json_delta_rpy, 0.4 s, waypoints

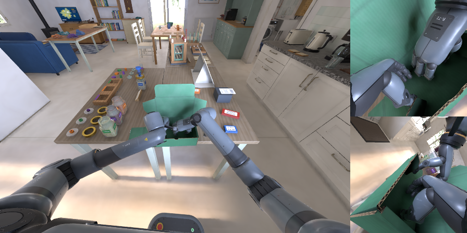R 566 -3 840, 28 8 -96, -13 99 5, 45, tips 17 19 123, 27 80 124, 6 81 125, -16 81 121. L 553 95 868, 0 -1 -100, -100 4 0, 46, tips 17 -14 124, 26 -75 125, 6 -77 125, -15 -75 121. Base. Head 4 45. Camera 127 6 1421, 70 5 -71, 7 -100 0

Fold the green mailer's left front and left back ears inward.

{"right": {"position": {"x": 0.9, "y": -3.3, "z": -14.8}, "rotation": {"roll": -0.3, "pitch": 0.8, "yaw": -0.1}, "grip": 0.60, "thumb": {"thumb_x": 4.0, "thumb_y": -12.2, "thumb_z": 1.0}, "index": {"index_x": 0.0, "index_y": 1.3, "index_z": 0.3}, "middle": {"middle_x": 0.0, "middle_y": -0.5, "middle_z": 0.2}, "ring": {"ring_x": 0.4, "ring_y": 0.2, "ring_z": 0.0}}, "left": {"position": {"x": 1.8, "y": -3.3, "z": 10.1}, "rotation": {"roll": 0.0, "pitch": -0.1, "yaw": -0.6}, "grip": 1.00, "thumb": {"thumb_x": 1.7, "thumb_y": 33.8, "thumb_z": -4.4}, "index": {"index_x": 2.8, "index_y": -24.3, "index_z": 0.1}, "middle": {"middle_x": 0.0, "middle_y": -37.0, "middle_z": -3.5}, "ring": {"ring_x": -1.8, "ring_y": -23.7, "ring_z": 0.2}}, "head": {"pan": -0.1, "tilt": 0.1}}
